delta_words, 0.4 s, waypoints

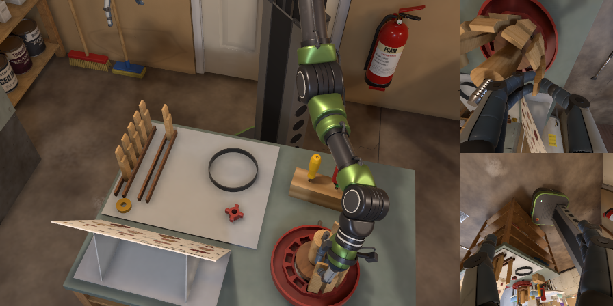R -394 1002 1429, 29 95 -11, 67 -12 73, 126, tips 0 -75 146, 12 74 147, -12 74 147. L 228 1031 434, -19 98 10, -23 5 -97, 6, tips 0 13 145, 12 -9 147, -12 -10 146. Base. Camera 1233, 0 80 60, 100 0 0

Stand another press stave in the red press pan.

R away 1 tipaway 0i500500500 L left 1 away 1 close 6t500488495i500510496m500510496 B500500500
